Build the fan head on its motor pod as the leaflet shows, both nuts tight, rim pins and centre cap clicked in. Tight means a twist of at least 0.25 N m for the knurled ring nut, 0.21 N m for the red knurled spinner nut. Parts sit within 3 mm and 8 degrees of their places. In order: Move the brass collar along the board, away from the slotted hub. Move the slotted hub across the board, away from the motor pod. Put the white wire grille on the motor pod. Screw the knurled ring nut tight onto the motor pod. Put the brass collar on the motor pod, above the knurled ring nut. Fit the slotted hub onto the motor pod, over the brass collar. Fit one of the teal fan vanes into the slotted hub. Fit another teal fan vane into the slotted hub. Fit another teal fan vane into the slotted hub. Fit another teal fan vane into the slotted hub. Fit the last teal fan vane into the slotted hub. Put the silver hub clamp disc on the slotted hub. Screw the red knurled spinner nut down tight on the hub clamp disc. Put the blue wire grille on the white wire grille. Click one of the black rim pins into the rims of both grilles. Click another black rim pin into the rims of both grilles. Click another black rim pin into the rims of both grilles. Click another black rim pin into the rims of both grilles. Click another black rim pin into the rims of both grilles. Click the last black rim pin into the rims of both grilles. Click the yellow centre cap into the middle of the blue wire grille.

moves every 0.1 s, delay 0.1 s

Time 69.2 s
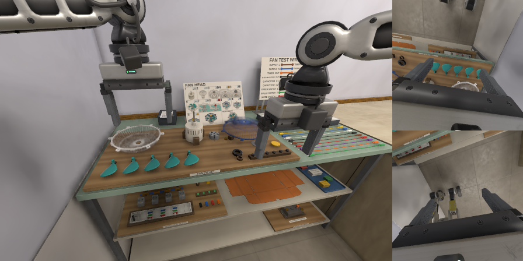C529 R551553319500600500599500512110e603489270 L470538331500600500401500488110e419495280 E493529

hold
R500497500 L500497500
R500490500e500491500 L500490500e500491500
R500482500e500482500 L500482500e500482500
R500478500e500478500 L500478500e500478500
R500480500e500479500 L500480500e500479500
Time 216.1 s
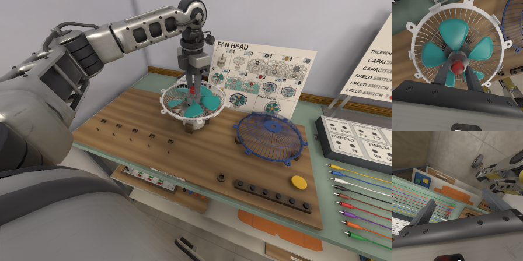C547 R600558217500600500404500471110e597521148 L499572369501600500565500424039e436530335 E532547

L500500500500445500500
L500500500500444501500e500497501
L500500500500444500500
L500499500500445500500
L500500500500445500500
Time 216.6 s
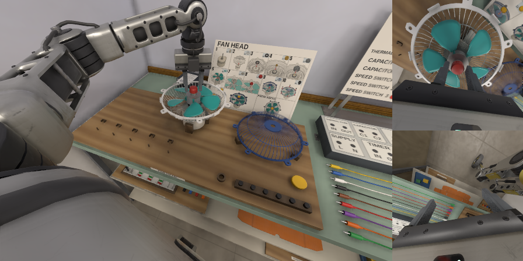C547 R600557217500600500404500471110e597521148 L499572369500600500599500517039e436530335 E532547

L500500500500444500500
L500500500499444500500
L500500500499448500500
L500500500500455500500
L500500500500469500461
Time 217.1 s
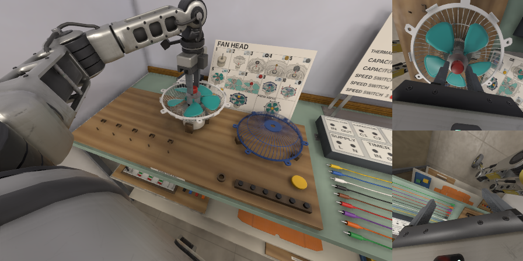C547 R600557217500600500404500471110e597521148 L499572369500600500539500592039e436531335 E532547

L500500500500485500500
hold
hold
L500500500500509500500
L500500500500524500500
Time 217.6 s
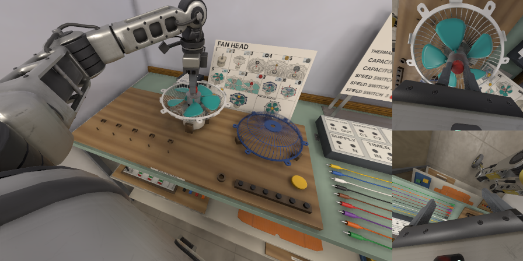C547 R600557217500600500404500471110e597521148 L499572369500600500511500599028e436531335 E532547

L500500500500539500500
L500500500500549500500
L500500500500554500500
L500500500500555500500e500495501
L500500500500555500500
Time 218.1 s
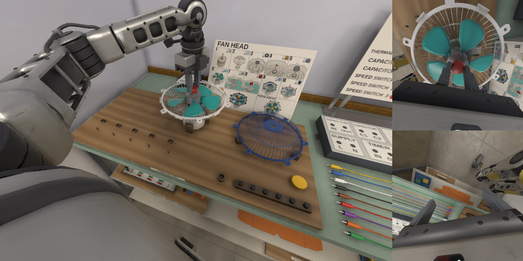C547 R600557217500600500404500471110e597521148 L499572369500600500573500568028e436531335 E532547

L500500500501555500500
L500500500501556500500
L500500500500556500500
L500500500500556500500
L500500500500555500500
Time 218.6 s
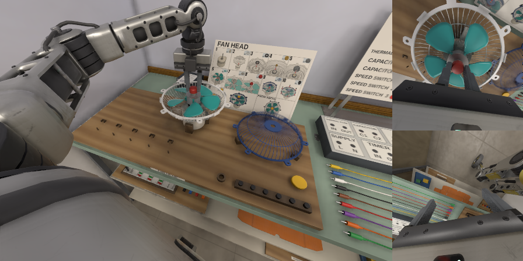C547 R600557217500600500404500471110e597521148 L499572369500600500596500472028e436530335 E532547

L500500500500555500500
L500500500500556500500
L500500500500556500500
L500500500500556500500
L500500500500556499500
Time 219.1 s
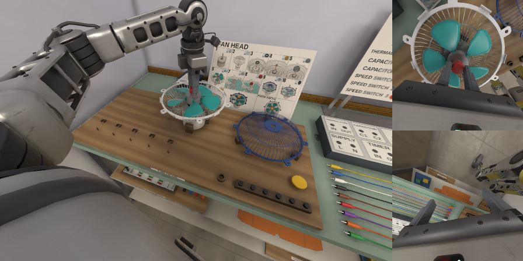C547 R600557217500600500404500471110e597521148 L499572369500600500526500403028e436530335 E532547

L500500500500555499500
L500500500500555500500
L500500500500556500500e499497501
L500500500500556500500
L500500500500555500500
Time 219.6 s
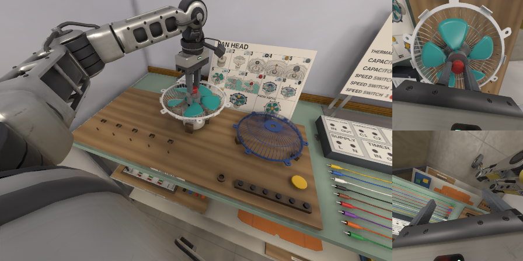C547 R600557217500600500404500471110e597521148 L499572369500600500431500428028e436530335 E532547

L500500500500555500500
L500500500500556500500
L500500500500556500500
L500500500500555500500
L500500500500552500500
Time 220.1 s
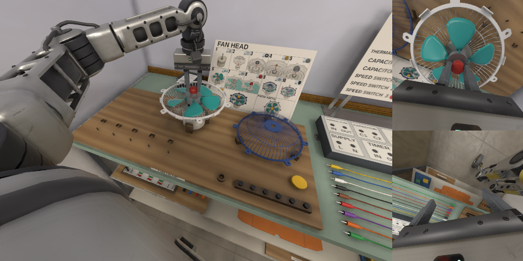C547 R600557217500600500404500471110e597521148 L499572369500600500402500522028e436530335 E532547

L500500500500546500500
L500500500500532500500
L500500500500515499500
hold
L500500500500500500500
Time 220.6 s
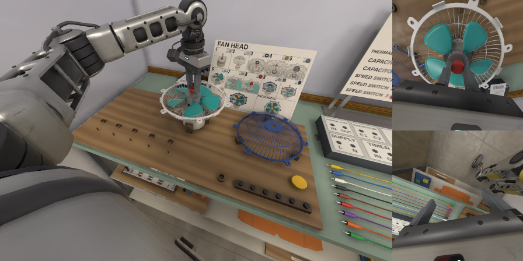C547 R600557217500600500404500471110e597521148 L499572369500600500438500579028e436530335 E532547

hold
hold
L500500500500500500511
hold
hold
hold
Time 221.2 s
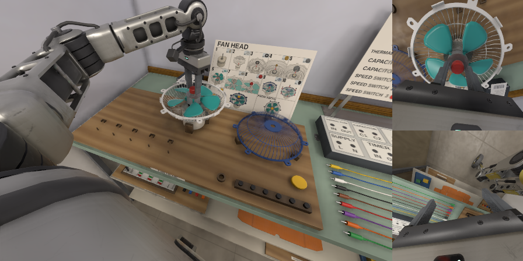C547 R600557217500600500404500471110e597521148 L499572369500600500438500579039e436530335 E532547

L500500500500491500500
L500500500500476500500
L500500500500462500500e499498501
L500500500500452500500
L500500500500446500500
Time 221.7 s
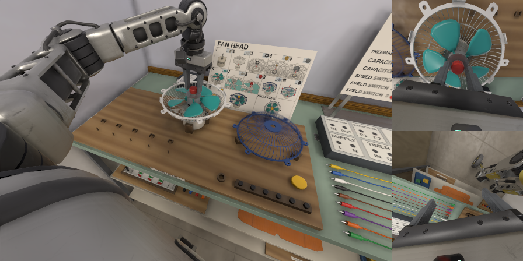C547 R600557217500600500404500471110e597521148 L499572369500600500412500547039e436530335 E532547

L500501500500444500500
L501500500500444500500
L500500500500445500500
L500500500500445499500
L500500500500444499500e497498500
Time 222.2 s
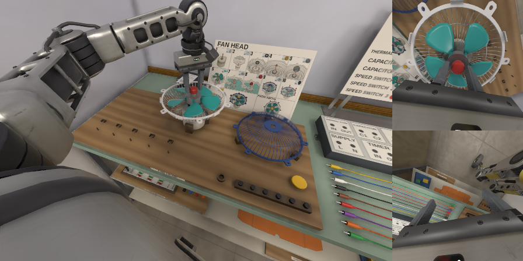C547 R600557217500600500404500471110e597521148 L499572369500600500414500449039e436530335 E532547

L500500500500444500500
L500500500500445500500
L500500500499445500500
L500500500499444500500
L500500500500444500500
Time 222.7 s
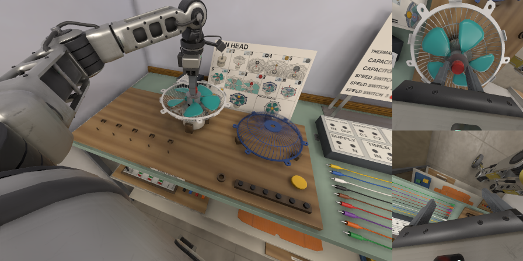C547 R600557217500600500404500471110e597521148 L499572369500600500499500400039e436530335 E532547

L500500500500445500500
L500500500500445500500
L500500500500445500500e500497501
L500500500500445500500
L500499500500444500500
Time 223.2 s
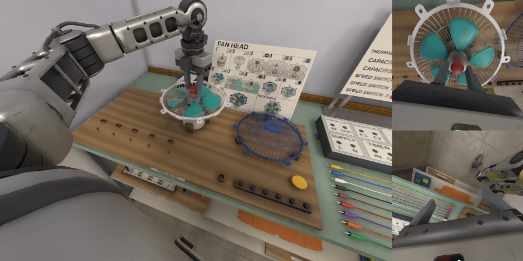C547 R600557217500600500404500471110e597521148 L499572369500600500585500447039e436530335 E532547

L500500500500444500500
L500500500500445500500
L500500500499445500500
L500500500499444500500
L500500500500444500500
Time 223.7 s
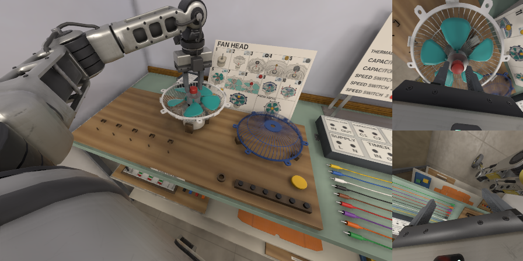C547 R600557217500600500404500471110e597521148 L499572369501600500584500554039e436531335 E532547

L500500500500445500500
L500500500500448500500
L500500500499455500500e499497500
L500500500499468500461
L500500500500485500500
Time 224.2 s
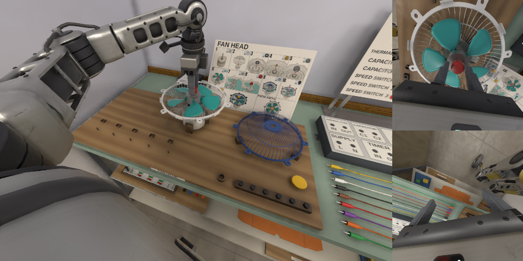C547 R600557217500600500404500471110e597521148 L499572369501600500518500598037e436531335 E532547

hold
L500500500500500500500
L500500500500509500500
L500500500500524500500
L500501500500538500500
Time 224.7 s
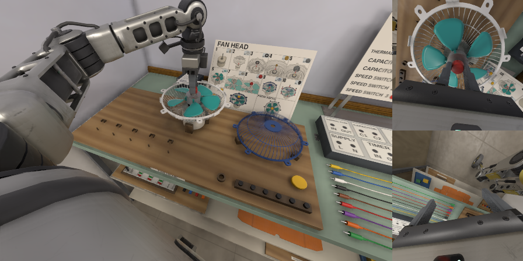C547 R600557217500600500404500471110e597521148 L499572369501600500520500598029e436530335 E532547

L500500500501549500500
L500500500501554500500
L500500500501555500500
L500500500501555500500
L500501500501556500500
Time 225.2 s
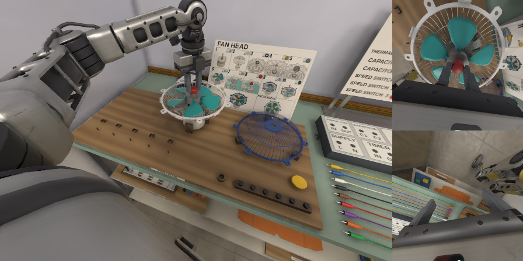C547 R600557217500600500404500471110e597521148 L499572369500600500590500543029e436530335 E532547

L500501500500556500500
L500501500500556500500
L500501500500555499500
L500501500500555499500
L501501500500556500500
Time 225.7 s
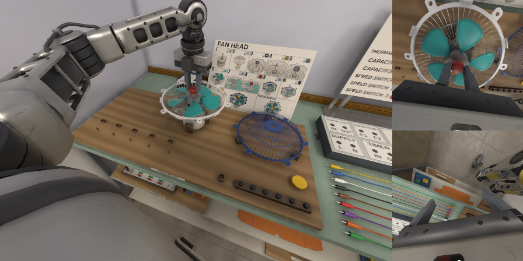C547 R600557217500600500404500471110e597521148 L499572369500600500583500445029e436531335 E532547

L501500500500556499500e498497500
L501500500500555499500
L501500500500555500500
L501500500500556500500
L501500500500556500500
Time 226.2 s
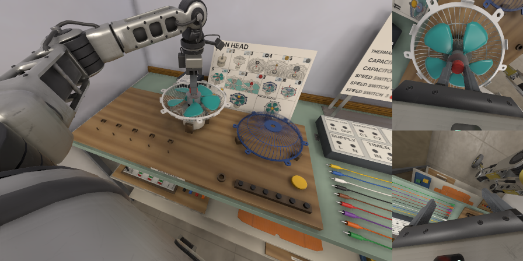C547 R600557217500600500404500471110e597521148 L499572369500600500496500400029e436530335 E532547

L501500500500556500500
L501501500500556500500
L501501500500555500500
L501501500500555500500
L501501500500556500500
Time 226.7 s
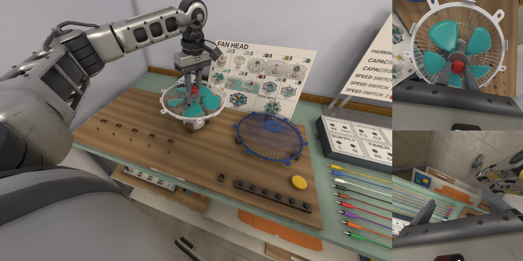C547 R600557217500600500404500471110e597521148 L499572369500600500412500452029e436530335 E532547

L500501500500556500500
L500501500500556499500
L500500500500555500500e498498500
L500500500500552500500
L500500500500545499500
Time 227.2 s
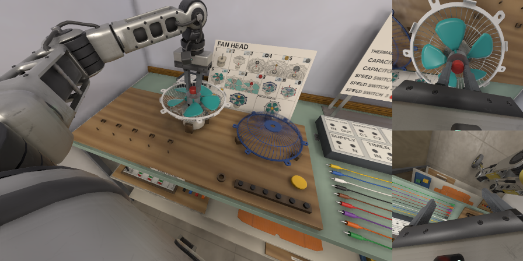C547 R600557217500600500404500471110e597521148 L499573369500600500413500550029e436530335 E532547

L500500500500532500500
L500500500500515500500
hold
hold
L500500500500500500510
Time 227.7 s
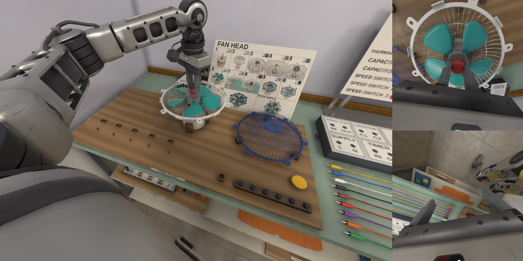C547 R600557217500600500404500471110e597521148 L499573369500600500438500578029e436530335 E532547

hold
hold
hold
L500500500500497500500
L500500500500484500500
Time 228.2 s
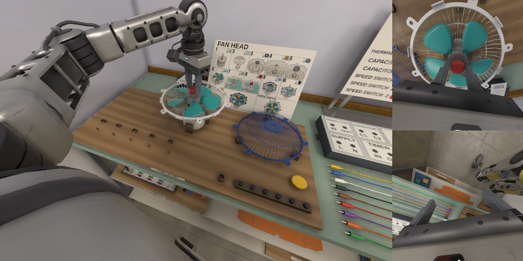C547 R600557217500600500404500471110e597521148 L499573369500600500438500578039e436530335 E532547

L500500500500469500500
L500500500500456500500
L500500500500448500500
L500500500500445499500e498499500
L500500500500445499500
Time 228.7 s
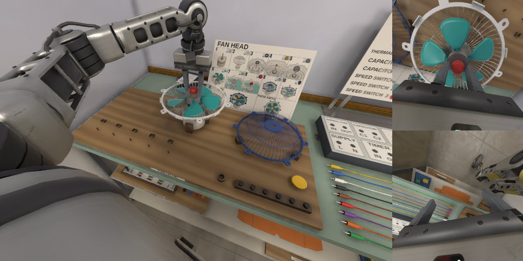C547 R600557217500600500404500471110e597521148 L499573369500600500402500518039e436530335 E532547

L500500500500445500500
L500501500499444500500
L500500500500444500500
L500500500500445500500
L500500500500445500500e499497501
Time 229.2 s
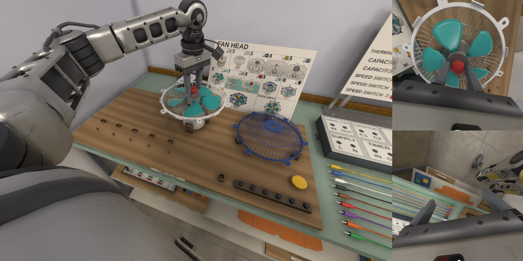C547 R600557217500600500404500471110e597521148 L499573369500600500433500425039e436530335 E532547

L500500500500444500500
L500499500500444500500
L500500500500445500500
L500500500500445500500
L500500500500444500500
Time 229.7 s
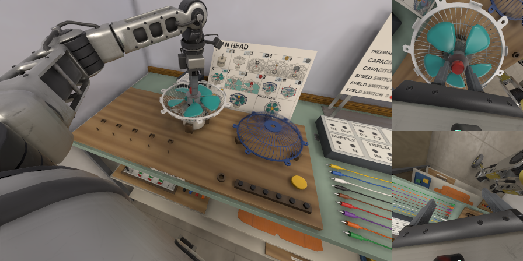C547 R600557217500600500404500471110e597521148 L499573369500600500529500404039e436530335 E532547

L500500500500444500500
L500500500500445500500
L500500500500445500500
L500500500500445500500
L500500500500444500500e499498500
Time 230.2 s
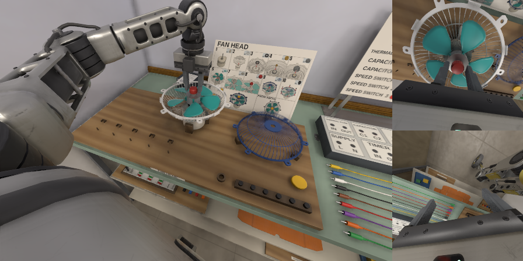C547 R600557217500600500404500471110e597521148 L499573369500600500597500475039e436531335 E532547

L500500500500444500500
L500500500500445500500
L500500500500445500500
L500500500500444500500
L500500500500446500500
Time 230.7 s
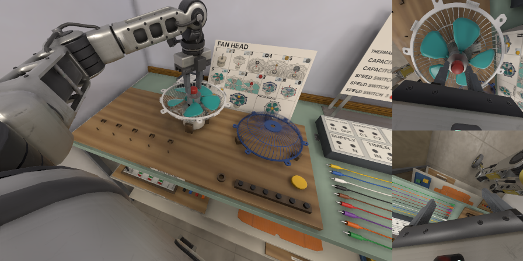C547 R600557217500600500404500471110e597521148 L499573369500600500571500570039e436531335 E532547

L500500500500452500500
L500500500500460500461
L500500499499476500500
hold
hold
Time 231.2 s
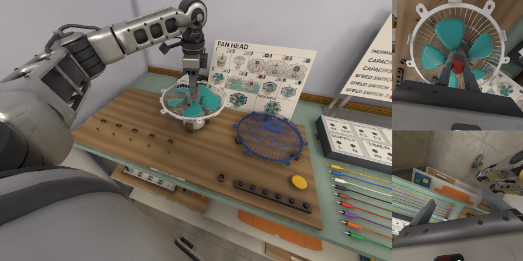C547 R600557217500600500404500471110e597521148 L499572369500600500511500599029e436531335 E532547

L500501500500503500500
L500501500500516500500
L500501500499531500500e499496500
L500501500500544500500
L500501500500552500500
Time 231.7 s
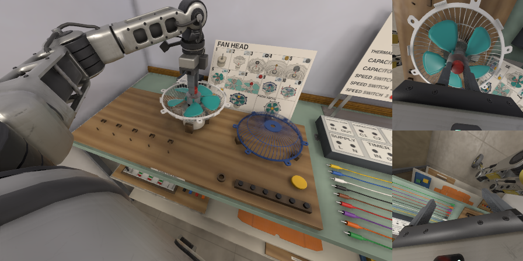C547 R600557217500600500404500471110e597521148 L499573369500600500541500591029e436531335 E532547

L500501500500555500500
L500501500500556500500
L500501500500556500500
L500501500500555500500
L500501500500555500500
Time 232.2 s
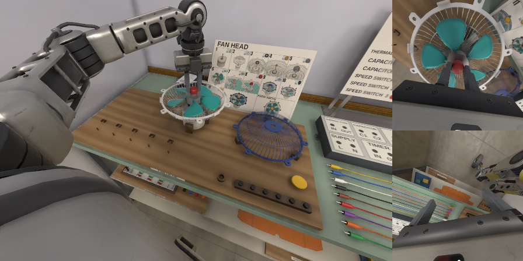C547 R600557217500600500404500471110e597521148 L499573369500600500599500513029e436530335 E532547

L500501500500556500500
L500501500500556500500
L500501500500555500500
L500501500501555500500
L500501500501556500500
